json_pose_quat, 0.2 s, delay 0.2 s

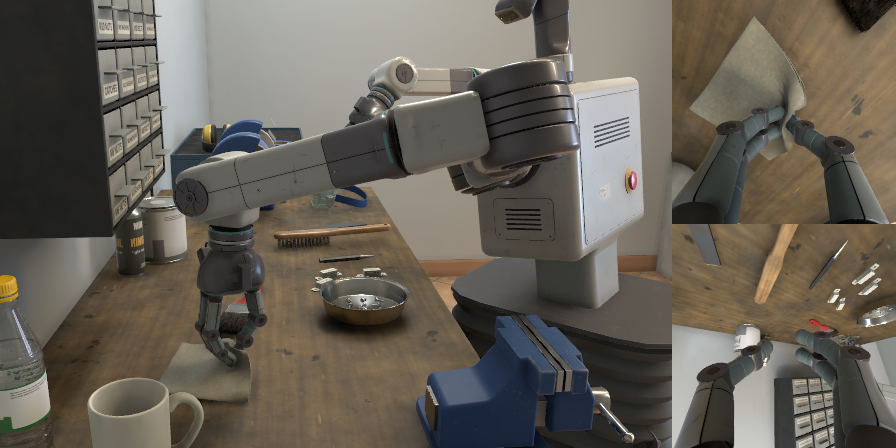R 499 69 201, 12 69 -71, -98 17 0, 24, tips 0 -21 145, 12 20 147, -12 20 147. L 226 632 37, 1 3 -100, -24 -97 -3, 0, tips 0 9 147, 12 -8 148, -12 -8 148. Camera -420 1184 453, 62 -74 -27, -77 -64 1
{"right": {"position": [0.499, 0.069, 0.201], "rotation": [0.291, -0.594, 0.708, 0.245], "gripper": 0.024, "thumb": [0.000, -0.021, 0.145], "index": [0.012, 0.020, 0.147], "middle": [-0.012, 0.020, 0.147]}, "left": {"position": [0.226, 0.632, 0.037], "rotation": [0.015, -0.993, 0.120, -0.003], "gripper": 0.000, "thumb": [0.000, 0.009, 0.147], "index": [0.012, -0.008, 0.148], "middle": [-0.012, -0.008, 0.148]}}

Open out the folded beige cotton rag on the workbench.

{"right": {"position": [0.498, 0.068, 0.201], "thumb": [0.000, -0.022, 0.145], "index": [0.012, 0.020, 0.146], "middle": [-0.012, 0.020, 0.146]}, "left": {"position": [0.227, 0.629, 0.059], "rotation": [0.015, -0.993, 0.119, -0.003], "thumb": [0.000, -0.003, 0.141], "index": [0.012, 0.003, 0.143], "middle": [-0.012, 0.001, 0.143]}}
